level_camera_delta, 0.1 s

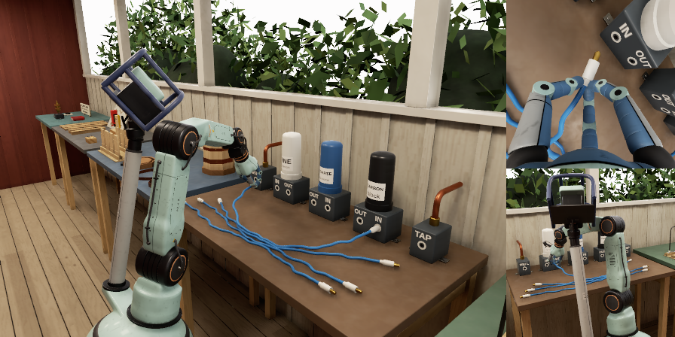R 2 503 1436, 35 85 39, 82 -8 -56, 3, tips 0 -20 146, 4 1 146, -5 -1 146. Base. Camera 607, -1 29 96, 100 2 0

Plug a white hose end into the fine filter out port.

R530514465499529500550t500537474i458477447m543479447 B500500500
